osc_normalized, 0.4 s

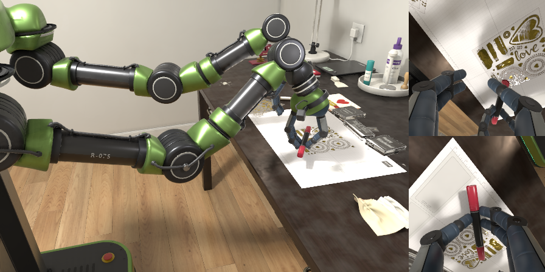R 756 -141 815, -1 5 -100, -79 61 4, 9, tips 0 -15 145, 12 11 147, -12 11 146. L 777 -13 847, -10 -5 -99, 79 -61 -5, 35, tips 0 27 145, 12 -25 146, -12 -25 146. Camera 354 -815 1252, 18 86 -48, 97 -22 -4

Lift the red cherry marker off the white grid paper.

[-0.090, 0.177, 0.001, -0.001, -0.006, 0.019, 1.00, 0.000, 0.000, 0.000, 0.000, 0.000, 0.000, 0.000, 0.000, 0.000, 0.038, -0.071, -0.010, -0.001, -0.004, 0.007, 0.44, 0.000, 0.000, 0.000, 0.000, 0.000, 0.000, 0.000, 0.000, 0.000]
